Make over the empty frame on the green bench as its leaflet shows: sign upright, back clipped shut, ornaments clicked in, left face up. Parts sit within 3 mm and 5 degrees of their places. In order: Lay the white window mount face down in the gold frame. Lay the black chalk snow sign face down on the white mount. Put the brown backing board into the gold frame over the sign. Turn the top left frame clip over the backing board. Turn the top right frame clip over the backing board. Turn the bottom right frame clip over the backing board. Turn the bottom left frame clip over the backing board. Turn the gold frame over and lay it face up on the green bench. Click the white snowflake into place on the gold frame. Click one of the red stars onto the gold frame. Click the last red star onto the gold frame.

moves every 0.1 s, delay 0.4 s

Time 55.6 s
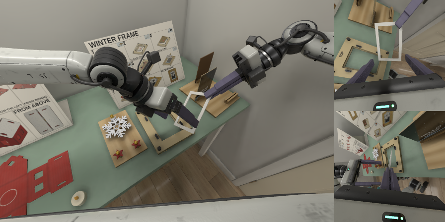C552 R534583327425564483564576507002e625537274 L512591311557581511572457446117e401528289 E496552

R500500500
L500501500
L502504500
L506508501500499501500
L509512503
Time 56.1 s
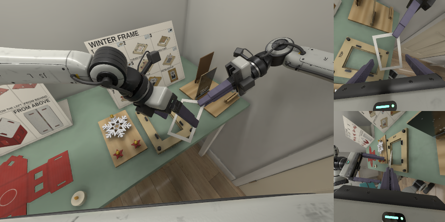C552 R530586323422557474556582511002e622540277 L512591311557581511572457446117e401527289 E496552

L511515503
L509513502
L505508502
L502503501
L501501500
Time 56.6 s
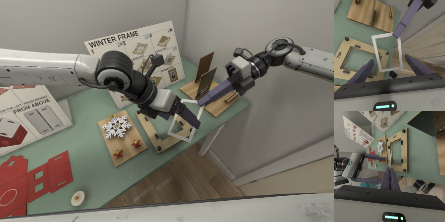C552 R530586323422557474557582511002e622540277 L515594311556582511573458446117e404529290 E496552

hold
hold
L500500500500500500483
hold
hold
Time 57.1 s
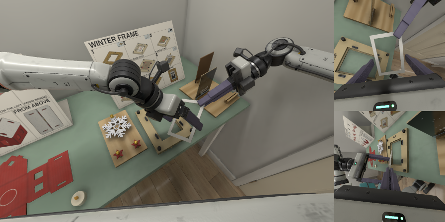C552 R530586323422557474557582511002e622540277 L517598312556582511573458446117e406531292 E496552

hold
hold
hold
R500500500500500500524
hold
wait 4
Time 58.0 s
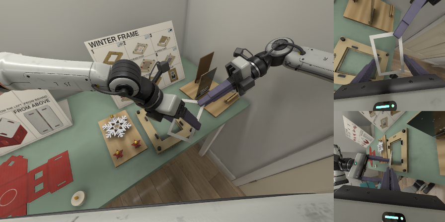C552 R530586323422557474557582511002e622540277 L517598312556582511573458446102e407531292 E496552

R502498501 L499501501498498501500
R507495502 L497502502496493503500
R513490505 L495504504492486507500e512489505
R517486508500501499500 L492507505487478511500e522484508
R514486512502505495500 L488510508483472514500
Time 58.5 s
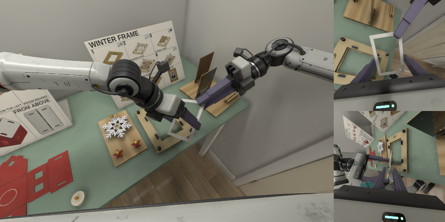C552 R531586323422557474557582511026e622540277 L517598312556582511573457447102e407531292 E496552

R504489517504510490500 L484511510481468516500
R495493519505515486500 L480511511480466516500
R490497518506519483500 L476512513480466516500
R492498515506519484500 L476513514482470515500
R497497511505514489500 L479514512486476512500
